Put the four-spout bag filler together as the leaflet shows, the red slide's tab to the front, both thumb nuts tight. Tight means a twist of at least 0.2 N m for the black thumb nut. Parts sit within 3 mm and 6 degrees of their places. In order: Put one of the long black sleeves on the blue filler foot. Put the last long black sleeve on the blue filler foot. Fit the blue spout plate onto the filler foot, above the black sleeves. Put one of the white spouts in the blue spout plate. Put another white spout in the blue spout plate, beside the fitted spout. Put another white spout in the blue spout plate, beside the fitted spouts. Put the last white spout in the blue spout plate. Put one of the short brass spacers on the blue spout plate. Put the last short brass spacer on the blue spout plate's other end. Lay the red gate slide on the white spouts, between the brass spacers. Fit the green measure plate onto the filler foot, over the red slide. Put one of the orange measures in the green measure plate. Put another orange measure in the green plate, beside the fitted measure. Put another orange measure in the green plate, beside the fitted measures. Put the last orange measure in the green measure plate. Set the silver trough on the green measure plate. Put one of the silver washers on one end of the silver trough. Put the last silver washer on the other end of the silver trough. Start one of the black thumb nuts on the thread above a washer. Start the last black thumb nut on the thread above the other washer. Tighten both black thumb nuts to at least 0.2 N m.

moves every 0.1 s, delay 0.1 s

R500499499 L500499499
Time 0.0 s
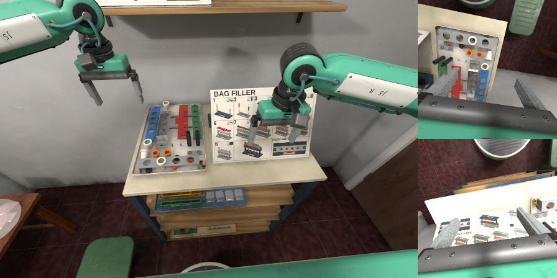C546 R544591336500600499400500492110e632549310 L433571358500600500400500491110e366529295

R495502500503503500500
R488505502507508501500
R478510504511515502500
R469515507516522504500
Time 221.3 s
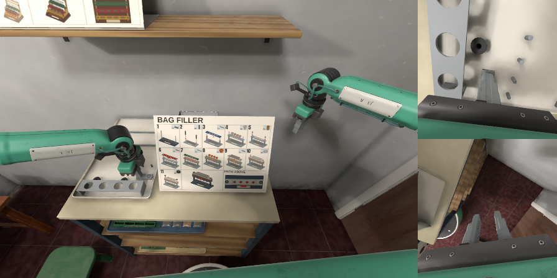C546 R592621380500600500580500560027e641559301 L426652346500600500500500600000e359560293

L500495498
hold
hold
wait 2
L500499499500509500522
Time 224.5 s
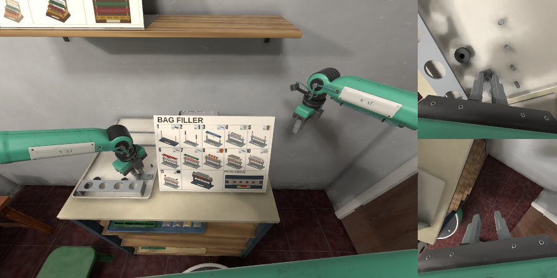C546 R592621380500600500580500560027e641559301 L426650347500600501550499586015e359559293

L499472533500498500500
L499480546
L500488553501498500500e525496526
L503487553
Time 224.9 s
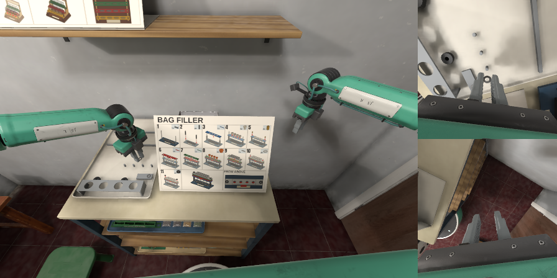C546 R592621380500600500580500560027e641559301 L426640362500600500548500587015e363556298

L508480551501498501500
L515472546501497500500
L520468541501497500500
L526465534501498500500
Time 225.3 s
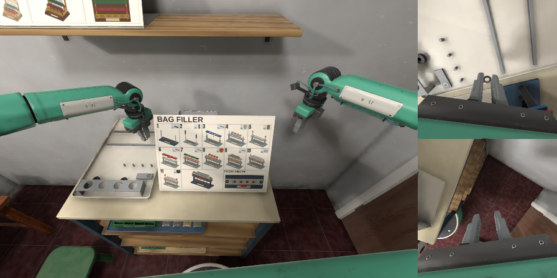C546 R592620380500600500580500560027e641559301 L430630383501600500545500589015e375553309

L532463528500497500500
L538464520500497500500
L543467512501497500500
L548474505501497500500
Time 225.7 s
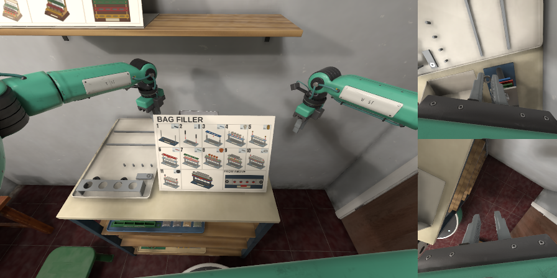C546 R592621380500600500580500560027e641559300 L444616394500600500542500591015e389548318

L552482499500497500500
L554491495500497500500
L555497492500497500500e538496512
L555499491500497500500
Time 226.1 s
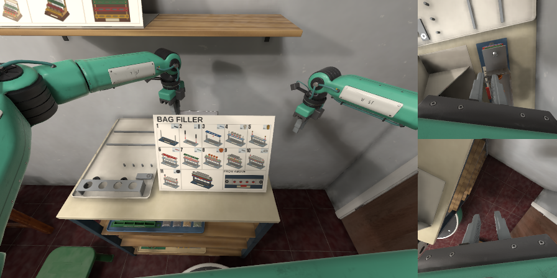C546 R592621380500600500580500560027e641559300 L467610394500600500537500593015e404545324

L556499491501497499500
L556500492501497499500
L555499495500497500500
L555498499500497500500
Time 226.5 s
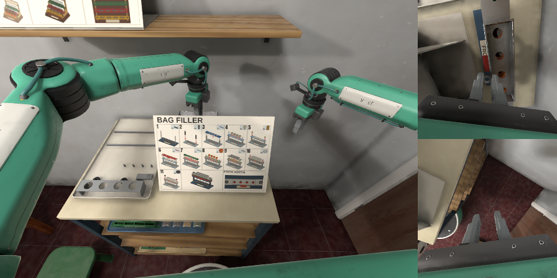C546 R592621380500600500580500560027e641559301 L491610391500600501533499594015e420544328

L553498504500497499500
L545499511501497499500
L536500517501497500500
L523504515
